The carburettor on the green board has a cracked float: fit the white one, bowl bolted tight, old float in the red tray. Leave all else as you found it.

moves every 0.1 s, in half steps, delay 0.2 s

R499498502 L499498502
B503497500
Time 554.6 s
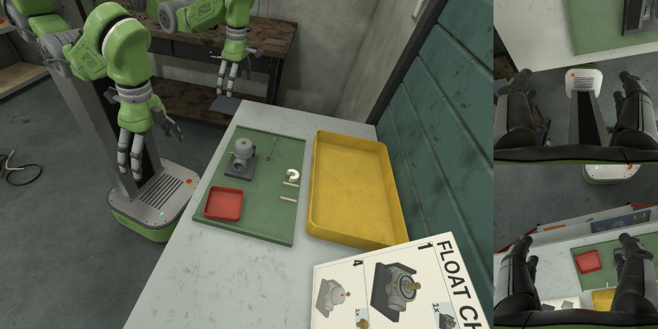C546 R450600350500600500543500590126t518426647i518574647m482574647r482426647e396565397 L494600439500600500457500410126t518574647i518426647m482426647r482574647e439565485

B512490500
B524480500
B535471500
B542464500
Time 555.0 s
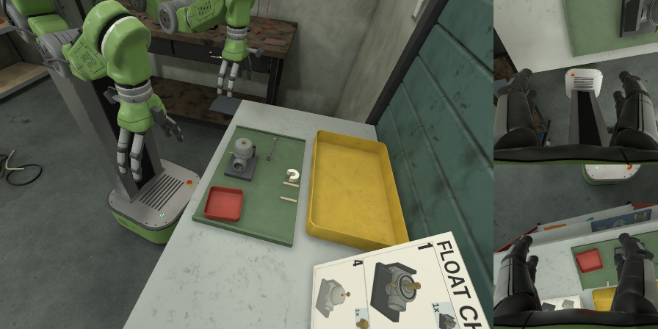C546 R451599348500600499543500590126t518426647i518574647m482574647r482426647e397565394 L495600437500600499457499410126t518574647i518426647m482426647r482574647e440565483

L504504488 B546460500
B546460500
B542464500
B534470499
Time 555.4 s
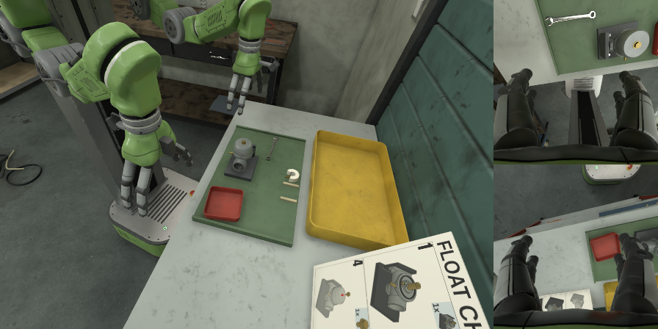C546 R462600325500600500543500590126t518426647i518574647m482574647r482426647e405565375 L506600414500600500457500410126t518574647i518426647m482426647r482574647e449565463

B524479499
B513489500
hold
hold
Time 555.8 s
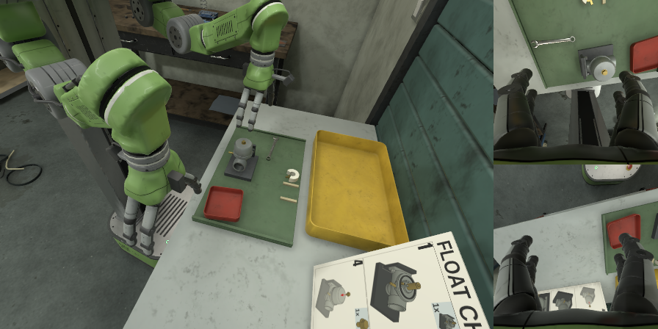C546 R468600309500600501543500590126t518426647i518574647m482574647r482426647e412565358 L512600397500600500457500410126t518574647i518426647m482426647r482574647e456565446

hold
hold
hold
hold
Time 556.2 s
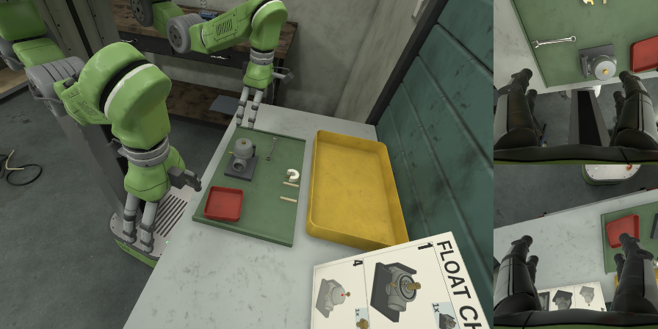C546 R468600310500600500543500590126t518426647i518574647m482574647r482426647e413565356 L512600399500600500457500410126t518574647i518426647m482426647r482574647e457565445

hold
hold
hold
hold
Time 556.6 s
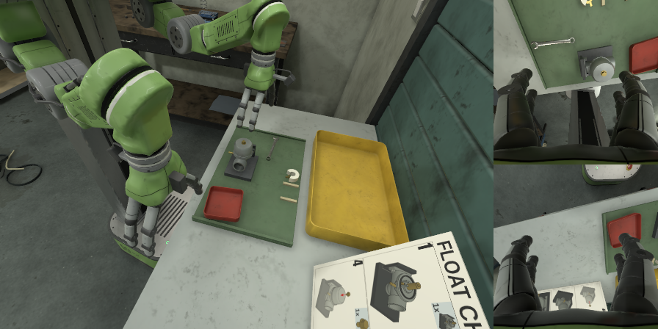C546 R468600309500600500543500590126t518426647i518574647m482574647r482426647e414565356 L513600398500600500457500410126t518574647i518426647m482426647r482574647e457565444

hold
hold
hold
hold
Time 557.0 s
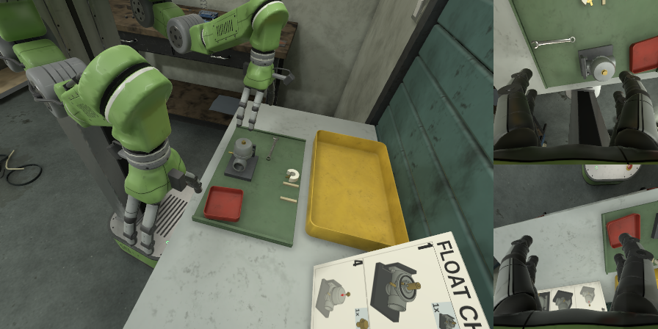C546 R468600309500600500543500590126t518426647i518574647m482574647r482426647e414565356 L512600398500600500457500410126t518574647i518426647m482426647r482574647e457565445

hold
hold
hold
hold
hold
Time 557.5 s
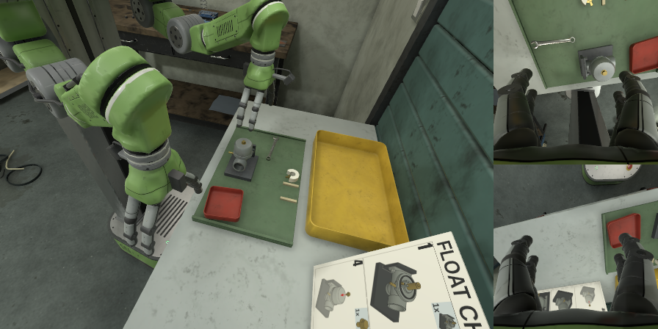C546 R468600309500600500543500590126t518426647i518574647m482574647r482426647e414565356 L512600398500600500457500410126t518574647i518426647m482426647r482574647e457565445

R496500482486492505500 L484504488t500496500i500504500m500504500r500496500
R494500458472482511500 L468510473t500490500i500510500m500510500r500490500
R496496436458476519500 L453514462t500488500i500512500m500512500r500488500
R499488422450472520500 L451514458t500490500i500511500m500511500r500489500
R511476406438466518500 L457514465t500493500i500511500m500511500r500489500
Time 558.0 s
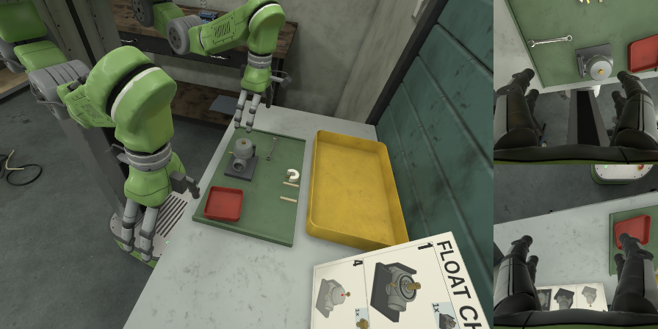C546 R468600305496600491537510592126t518426647i518574647m482574647r482426647e414566356 L509601395500600500457500410122t518569647i518431647m482431647r482569647e456566444

R523464394432462516500 L468510473t500495500i500511500m500511500r500489500
R537448392429460514500 L482504487t500495500i500511500m500511500r500489500
R547436398426460511500 Lt500494499i500511498m500511498r500489498
R560428408426458509500 Lt500493500i500511494m500511494r500489494
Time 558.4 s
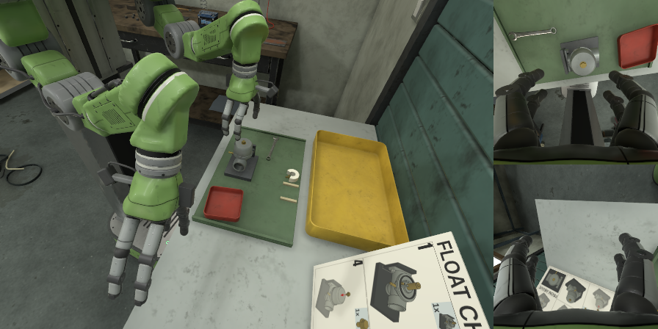C546 R470596285490587452513549586126t518426647i518574647m482574647r482426647e418573356 L501604388500600500457500410096t518557647i518446647m482446647r482554647e454569443

R569424419428456506500 Lt500492500i500512488m500512488r500488488
R581420433428452503500 Lt500491498i500513486m500513486r500487486
R587418448426446501500 Lt500491494i500511490m500511490r500489490
R594426469426438504500 Lt500491490i500510495m500510495r500490495
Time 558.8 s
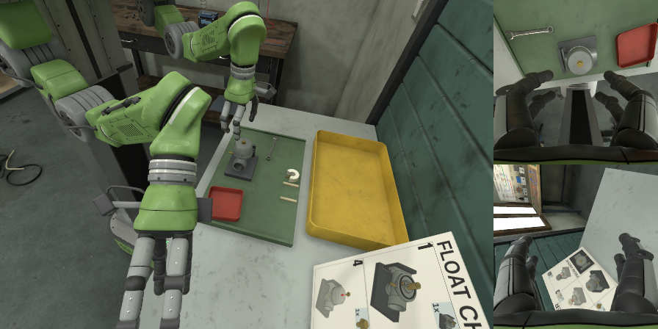C546 R482582264504554416487584553126t518426647i518574647m482574647r482426647e420580355 L500604387500600500457500410072t518549647i518461641m482461641r482539641e454569442

R594440489429432504500e476524502 Lt500490488i500509499m500509499r500491499
R576468510441438505500e472518504 Lt500489490i500505500m500505500r500495500
R553492523456446505500e470506507 Lt500491494i500505500m500505500r500495500e501502498
R541504529465450506500 Lt500491498i500504500m500504500r500496500
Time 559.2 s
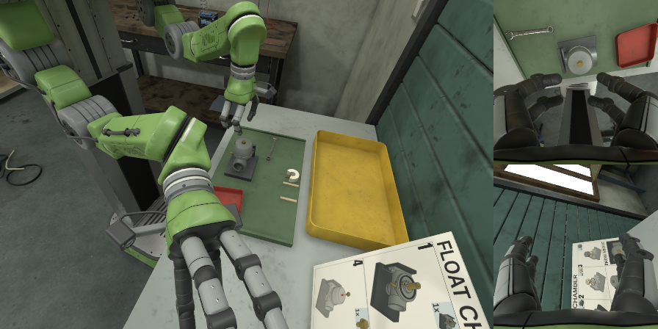C546 R502566255540510409472596498126t518426647i518574647m482574647r482426647e418585355 L500604387500600500457500410045t518535637i518475631m482475631r482525631e454569442

R533506523471458505500 Lt500492500
R518510516479470504500 Lt500495500
R501508516487482500500 Lt500496500
R494506518492486501500 Lt500500499i500503499m500503499r500497499
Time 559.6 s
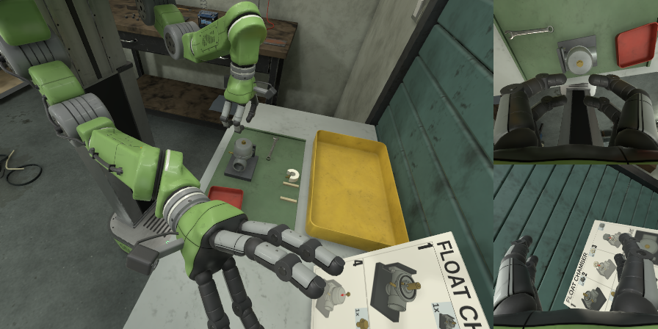C546 R513565260568491428474590464126t518426647i518574647m482574647r482426647e413583356 L500604387500600500457500410027t518523631i518480631m482480631r482520631e454569442

R500510520493486502500e496456499 Lt500497498i500507497m500507497r500493497
R505514516494486505500e497508498 Lt500499500i500499500m500499500r500501500
R505518514494486505500e497512498 L499500502i500498501m500498501r500502501
R503512512494486505500e498498496
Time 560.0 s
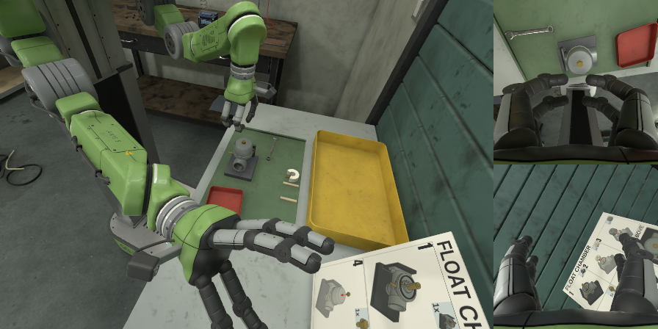C546 R513567263576487436478586455126t518426647i518574647m482574647r482426647e411566357 L500604387500600500457500410021t518520630i518483630m482483630r482517630e454569442

R502512514495484504500e499494494
R497520520494482505500e496500495
R491532528490476507500e492508497
R491532526492478507500e494510498
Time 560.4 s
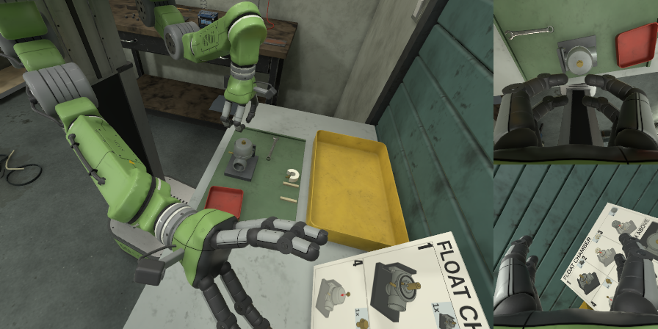C546 R515570266582487445479584449126t518426647i518574647m482574647r482426647e410567356 L500604387500600500457500410022t518519631i518482631m482482631r482518631e454569442

R495518514496488505500e498504496
Re500500497
hold
hold
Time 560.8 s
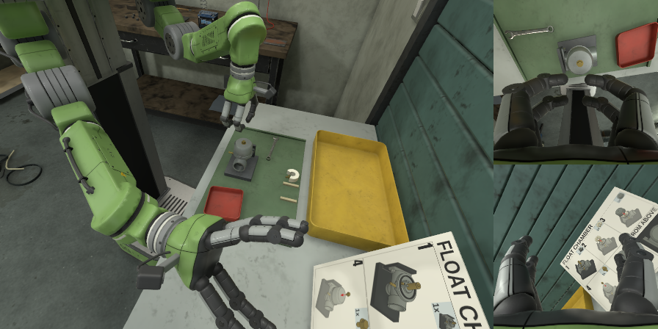C546 R514576270589489457483580443126t518426647i518574647m482574647r482426647e409568356 L500604387500600500457500410022t518519631i518482631m482482631r482518631e454569442

hold
hold
R498494503 L498498503
hold
R498496503 L498498503
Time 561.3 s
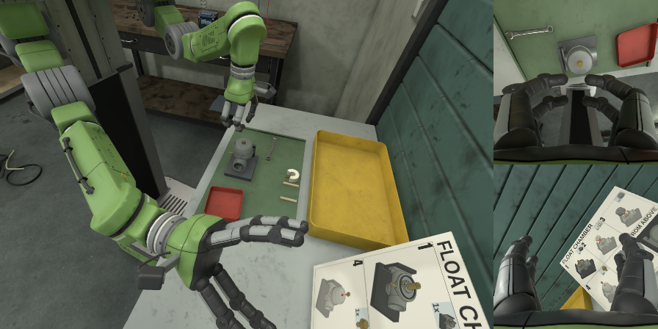C546 R514576270589489457482580443126t518426647i518574647m482574647r482426647e409568356 L500604387500600500457500410022t518519631i518482631m482482631r482518631e454569442

hold
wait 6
L500504503500520500500
L502512504500542500500
L506520505500566500500
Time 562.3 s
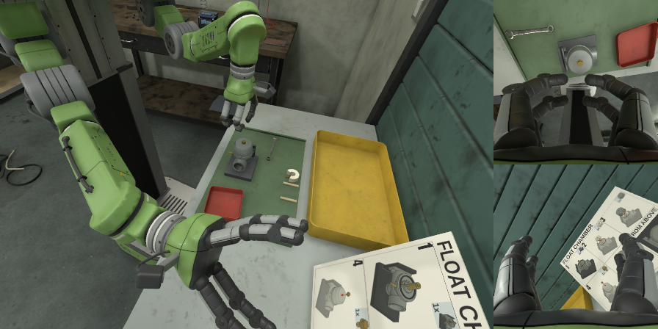C546 R514575270589489457482580443126t518426647i518574647m482574647r482426647e409568356 L500604388500600500457500410022t518519631i518482631m482482631r482518631e454569443

L509526504500580500500
L510526503498582499500
L512522501498574499500
L510516500500558500500
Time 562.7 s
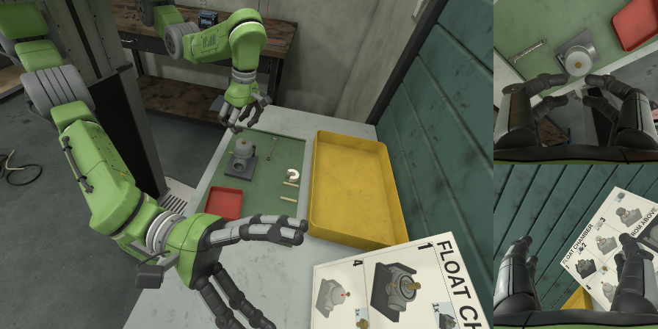C546 R514575270589489457482580443126t518426647i518574647m482574647r482426647e409568356 L501608388499600500424500435022t518519631i518482631m482482631r482518631e454570443

L506510499500542500500
L500506500498522499500
hold
hold
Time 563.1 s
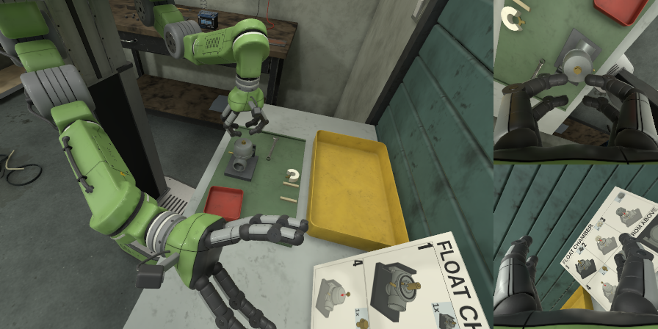C546 R514575270589489457482580443126t518426647i518574647m482574647r482426647e409568356 L504612388499600501404500473022t518519631i518482631m482482631r482518631e454568443

L499498502
hold
hold
hold
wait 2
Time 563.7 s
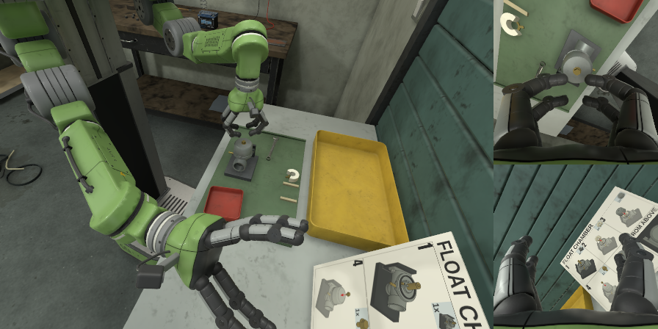C546 R514575270589489457482580443126t518426647i518574647m482574647r482426647e409568356 L504612387500600500403500476022t518519631i518482631m482482631r482518631e454567444

L498512503
L496526505
L496532505
L498524503
L499514502
hold
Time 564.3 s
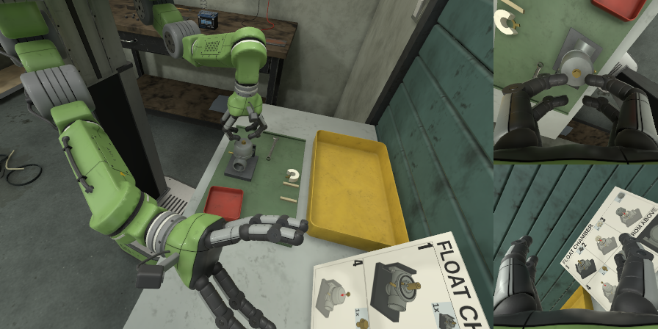C546 R514575270589489457482580443126t518426647i518574647m482574647r482426647e409568356 L503617388500600500403500476022t518519631i518482631m482482631r482518631e453569444

hold
hold
hold
L499502502
L499504502
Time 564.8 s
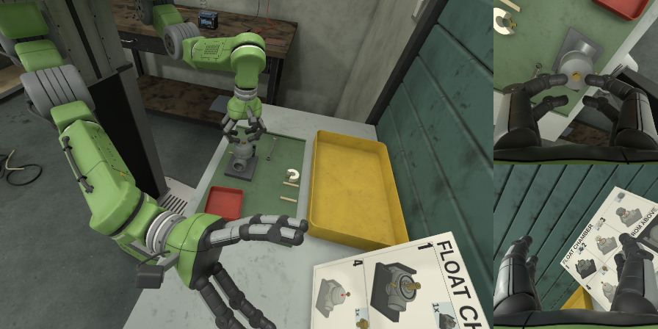C546 R514575270589489457482580443126t518426647i518574647m482574647r482426647e409568356 L503618388500600500403500476022t518519631i518482631m482482631r482518631e453571445

L499506502
L499506502
L499506502
L498506503i500499500
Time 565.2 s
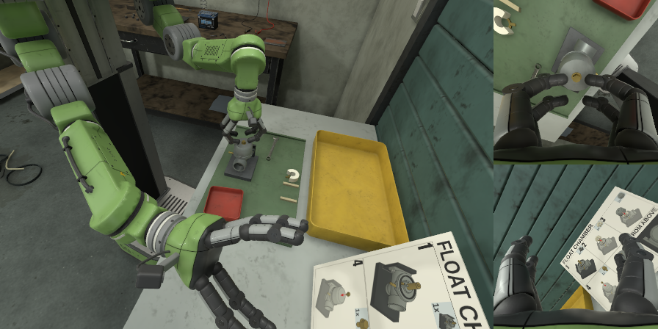C546 R514575270589489457482580443126t518426647i518574647m482574647r482426647e409568356 L503619388500600500403500476022t518519631i518482631m482482631r482518631e453571445

L498508503
L499498502
Li500499501
hold
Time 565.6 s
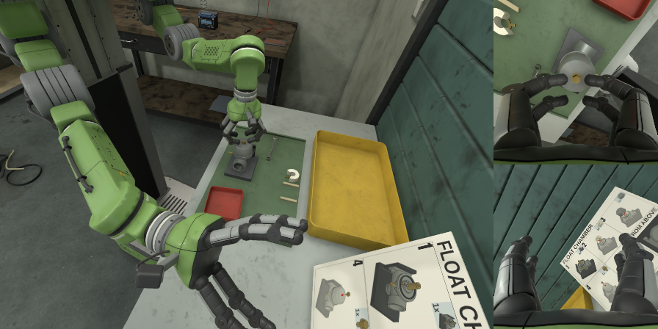C546 R514575271589489457482580443126t518426647i518574647m482574647r482426647e409568356 L503620388500600499403500476022t518519630i518481630m482482631r482518631e453571445

hold
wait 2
L498500503500498500500t500495500i500505500m500505500r500495500
L498500503500496500500
L498498503500494500500t500495500i500505500m500505500r500495500
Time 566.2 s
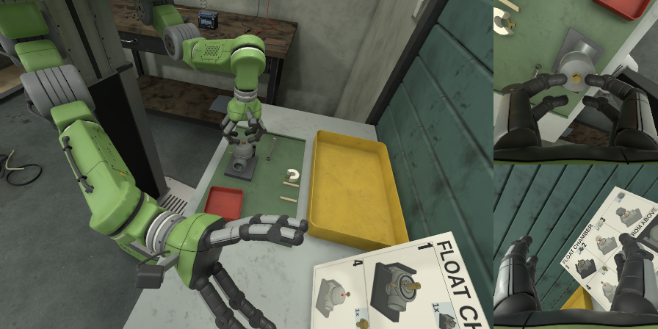C546 R514575271589489457482580443126t518426647i518574647m482574647r482426647e409568356 L503619388500600500403500476023t518519631i518481631m482482631r482518631e453571445

L499498502500492500500t500497500i500505500m500505500r500495500
L497498500500486500500t500497500i500505500m500505500r500495500
L497498500500480500500t500497500i500505500m500505500r500495500
L494498501500466500500t500502500i500502500m500505500r500495500
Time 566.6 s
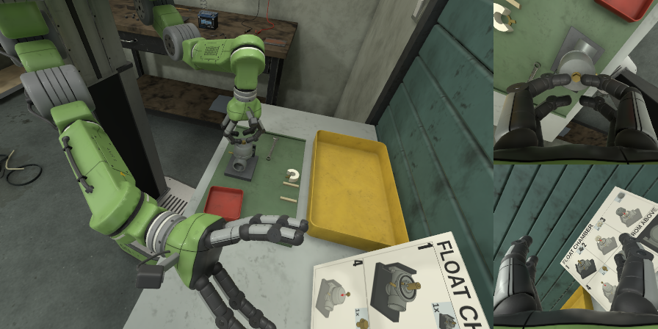C546 R514575270589489457482580443126t518426647i518574647m482574647r482426647e409568356 L503619388500600500404500472011t518513631i518486631m482487631r482513631e453571445

L491498498500448500500i500500499m500505500r500495500
L489500494500420500500t500498499i500503498m500502499r500498499
L487500490500396500500t500494497i500508496m500505496r500495496
L487500488500384500500t500491495i500513493m500510492r500490492
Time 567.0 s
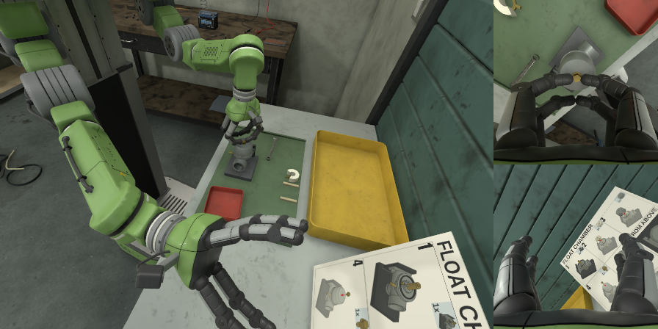C546 R514575271589489457482580443126t518426647i518574647m482574647r482426647e409568356 L502619387500600500413500450010t518514631i518489631m482493631r482507631e453572445

L491498486500382500500t500491495m500510493r500490493
L495500484500382500500t500490495i500513493m500510494r500490494
L499500484500382500500
L502500484500382500500e509510484
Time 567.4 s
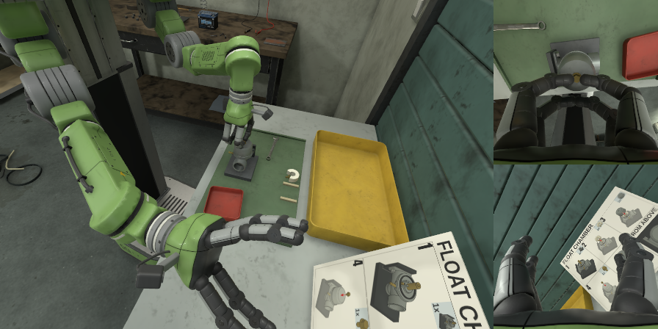C546 R514575271589489457482580443126t518426647i518574647m482574647r482426647e409568356 L500619385500600500473500404005t518511630i518491630m482494629r482506629e453577443

L507500485500382500500e511500486
L510500487500382500500e510498487
L513500490498382499500e511502488
L515500494498382499500e510500490
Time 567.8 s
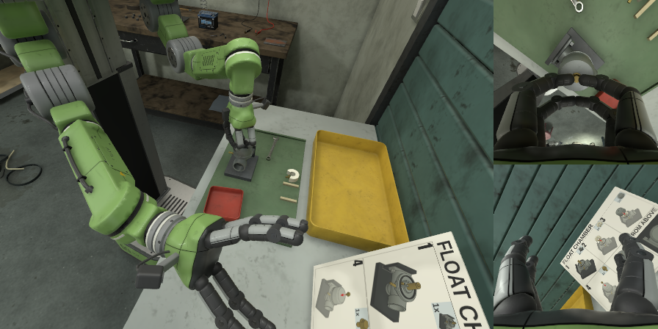C546 R514575270589489457482580443126t518426647i518574647m482574647r482426647e409568356 L500619381500600500554500416005t518511630i518490630m482494629r482506629e455579439

L518502496500382500500
L519502502500380500500e513502492
L519500505498382499500e510500497
L518502509498382499500e506500502
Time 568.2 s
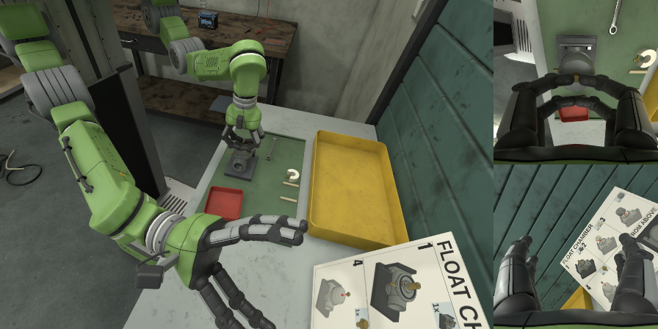C546 R514575270589489457482580443126t518426647i518574647m482574647r482426647e409568356 L503619379500600500599500485005t518511630i518490630m482494629r482506629e458579437

L518502513498382499500e506504502
L515502517500382500500e504504505
L511502518500382500500e501504508
L507502520500382500500e497502510
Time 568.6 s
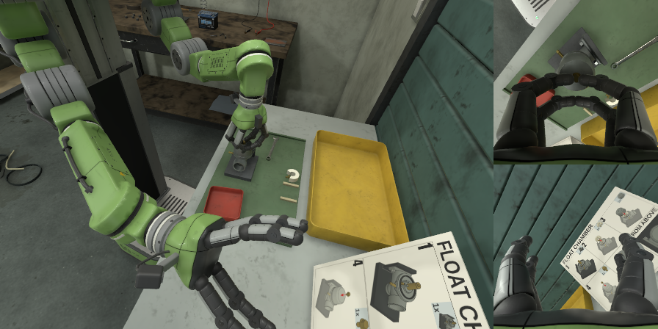C546 R514575270589489457482580443126t518426647i518574647m482574647r482426647e409568356 L507619380500600500577500564005t518511630i518490631m482494629r482506629e459579436

L503502522500380500500e495502514
L500502523500382500500e493504512
L496502522500382500500e492504514
L491502521501382498500e490504513
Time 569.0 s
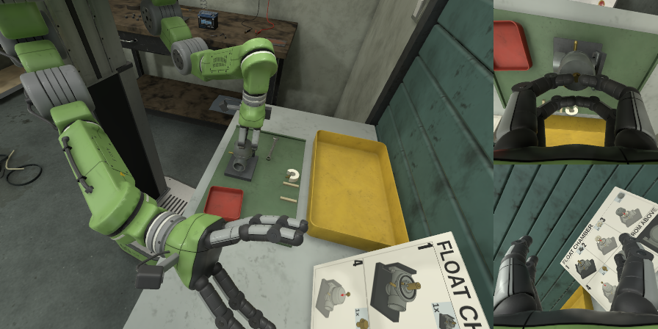C546 R514575270589489457482580443126t518426647i518574647m482574647r482426647e409568356 L509619383500600500504500600005t518511630i518490631m482494629r482506629e459579438

L488502519501382498500e488502513
L485502516500382500500e488506513
L482502514500382500500e489512512
L482502511500382500500
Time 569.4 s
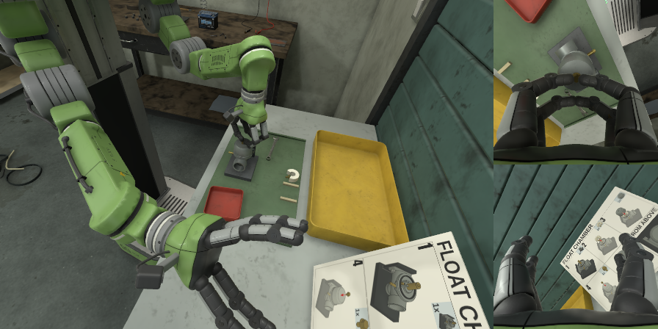C546 R514575270589489457482580443126t518426647i518574647m482574647r482426647e409568356 L507619386500600500428500569005t518511630i518490631m482494629r482506629e457579440

L482502507500390500500
L488502503500428500500
Lt500493496i500514492
hold
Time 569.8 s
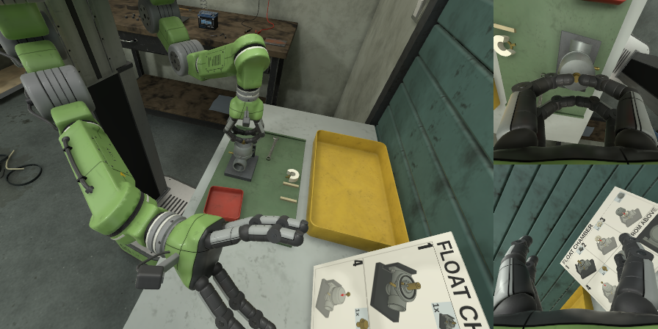C546 R514575270589489457482580443126t518426647i518574647m482574647r482426647e409568356 L504619388500600500400500494005t518511630i518490631m482494629r482506629e455582442

L499502504500500500500
hold
hold
L499502504502504501500t500494497i500510494m500508496r500492496
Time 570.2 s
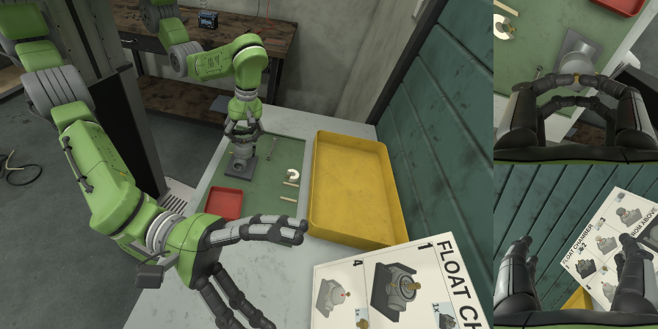C546 R514575270589489457482580443126t518426647i518574647m482574647r482426647e409568356 L504619388500600499402500481005t518511630i518490631m482494629r482506629e455583442

L499502504502506501500t500498499i500504498m500503499r500497499
L499502504500510500500t500501500i500499500m500499500r500501500
L499502504500516500500t500502500
L502502504500530500500t500502500i500498500m500498499r500502499
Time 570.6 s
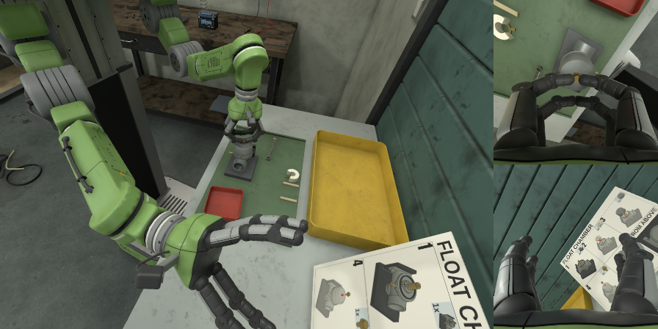C546 R514575270589489457482580443126t518426647i518574647m482574647r482426647e409568356 L504619388500600500402500483005t518511630i518490630m482494630r482506629e455583442

L505500504500546500500t500503500i500498500m500498500r500502500
L512500501500576500500t500505500i500495500m500493500r500507500
L514500498500602500500t500503500i500494500m500493501r500507501
L515500494500616500500t500501500i500495501m500494501r500506501
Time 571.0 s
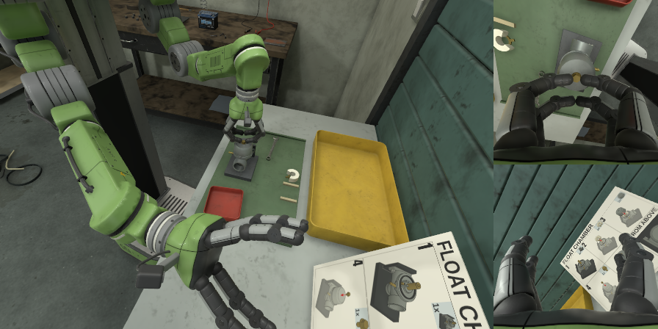C546 R514575271589489457482580443126t518426647i518574647m482574647r482426647e409568356 L504619388500600500400500502010t518514630i518488630m482492629r482508629e456582442

L514498491500620500500i500499501
Re501502498 L511498488498620499500e506472492
L507498485498620499500i500501500
L502498484498620499500
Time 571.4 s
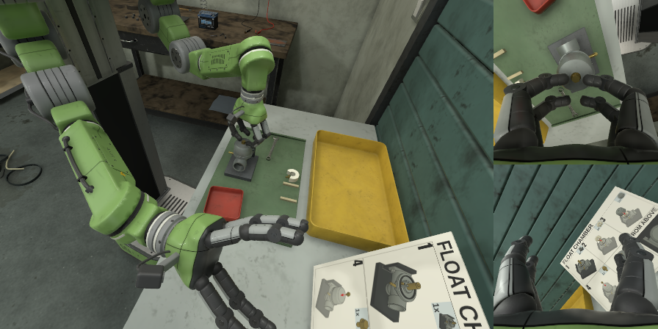C546 R514575270589489457482580443126t518426647i518574647m482574647r482426647e409568356 L508619387499600500431499572018t518517630i518483631m482485630r482515630e457578440

L499500484500620500500
L497498485500620500500
L494498485500620500500
L490498487498620499500
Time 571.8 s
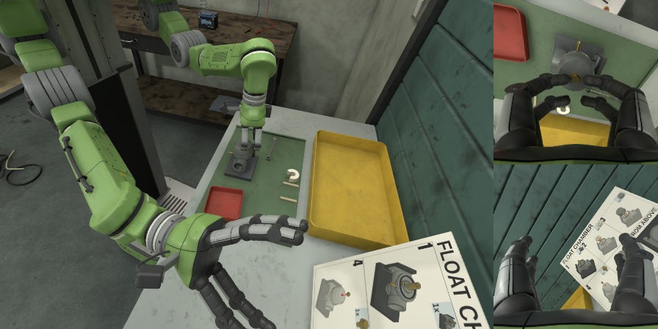C546 R514575270589489457482580443126t518426647i518574647m482574647r482426647e409568356 L509619383500600500509500600017t518516630i518484631m482485630r482516630e458573439

L486498489498620499500
L483498492500620500500
L482498494500618500500
L481500498500620500500e492498504
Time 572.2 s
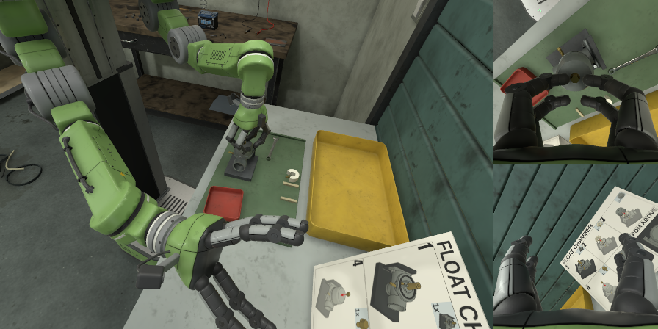C546 R514575270589489457482580443126t518426647i518574647m482574647r482426647e409568356 L507619380500600500581500558017t518516630i518484631m482484630r482516630e458570438

L480500503500620500500e490510507
L481498508500620500500e490510510
L482498511500620500500e489504512
L485498513500620500500e490502513
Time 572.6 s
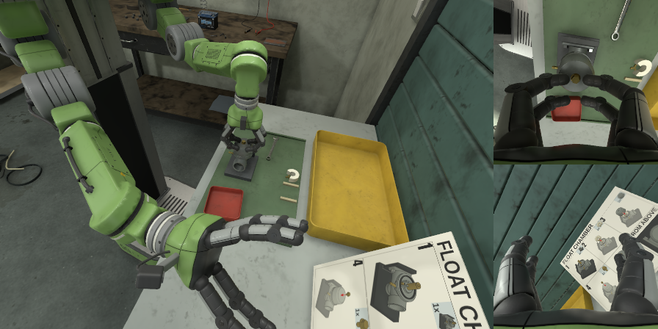C546 R514576270589489457482580443126t518426647i518574647m482574647r482426647e409569356 L503619379500600500597500477017t518516630i518484631m482484630r482516630e456569439

L488500516500620500500e490506513
L491500518500620500500e493508512
L496500522500620500500e493506512
L499500522500620500500e494504511
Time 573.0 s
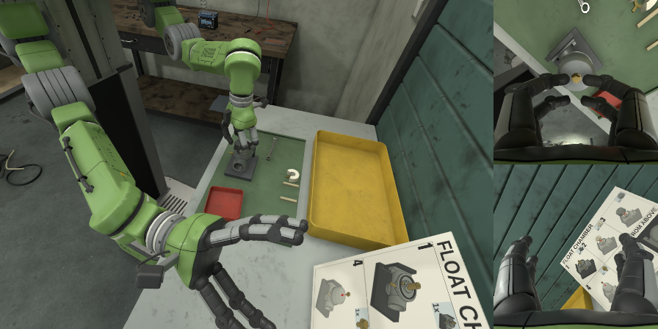C546 R514575270589489457483580443126t518426647i518574647m482574647r482426647e409569356 L500619381500600500547500412017t518516630i518484631m482484630r482516630e453570441

Re501492498 L503498520500620500500e497504508
L507498518502620501500e501504506
L511498516500620500500e502498504
L512500514500620500500e503498502
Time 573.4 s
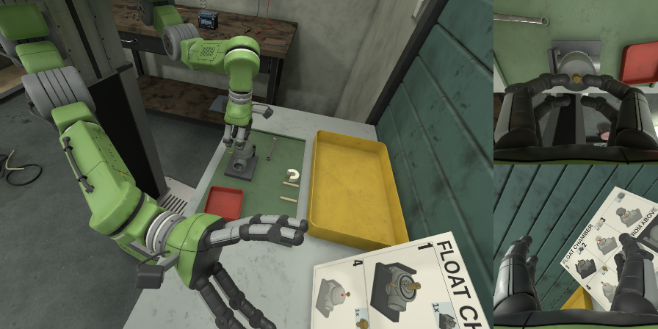C546 R514575270589489457482580443126t518426647i518574647m482574647r482426647e409569356 L500619385500600500464500407017t518516630i518484631m482484630r482516630e452571444

L513500512500612500500e504496501
L510500507500572500500
L503498502500530500500
hold
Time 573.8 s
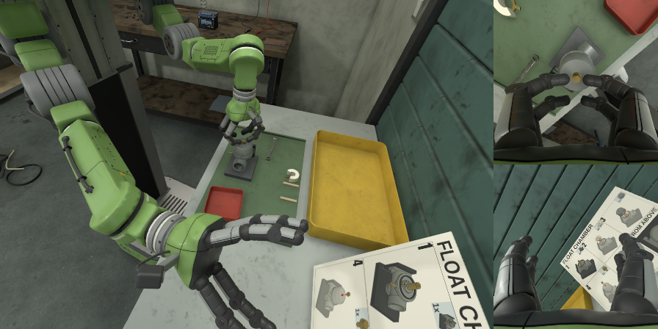C546 R514575270589489457482580443126t518426647i518574647m482574647r482426647e409568356 L503619388500600500407500464017t518516630i518484631m482484630r482516630e452571445

hold
L499498502500496500500t500497500i500503500m500502500r500498500
L499500502500494500500t500495500i500505500m500505500r500495500
L497500500500492500500i500505500
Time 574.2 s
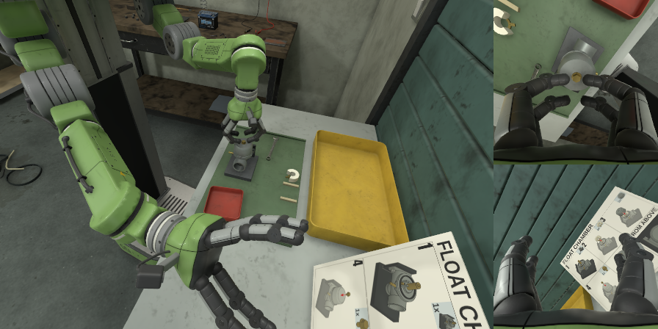C546 R514575270589489457482580443126t518426647i518574647m482574647r482426647e409568356 L503619388500600500403500477017t518516630i518484631m482484630r482516630e453570445

L496500502500492500500t500499500i500505500m500505500r500495500
L496498502500488500500t500502500i500505500m500505500r500495500
L496500502500480500500i500500499m500505500r500495500
L493500500500464500500m500505500r500495500
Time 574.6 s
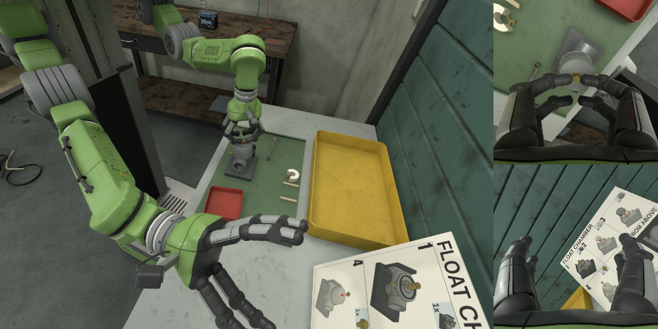C546 R514575270589489457482580443126t518426647i518574647m482574647r482426647e409568356 L503619388500600500404500472009t518513631i518488631m482489630r482511630e453570445

L490500497500446500500t500497499i500504498m500502499r500498499
L489498494498420499500t500495498i500508497m500504497r500496497
L486498492498398499500t500495498i500509496m500505496r500495496
L487498488500386500500t500494497i500510495m500506496r500494496
